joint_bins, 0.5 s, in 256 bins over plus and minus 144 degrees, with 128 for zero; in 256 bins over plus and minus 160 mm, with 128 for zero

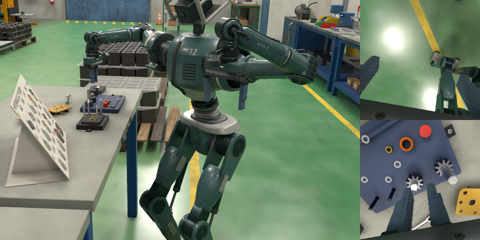R joints 76 123 -76 117 -82 87 -125, 203 -541 144, 1 1 -100, 86 51 1, 20. L joints 149 80 -121 104 106 -114 31, 351 438 294, 0 1 -100, 12 -99 -1, 110. Torso joints 394. Base. Camera 1214 1166 623, -65 -69 -33, -73 68 3

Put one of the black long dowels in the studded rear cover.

129 131 119 119 126 122 115 47 128 128 128 128 128 128 128 255 129 128 128 128
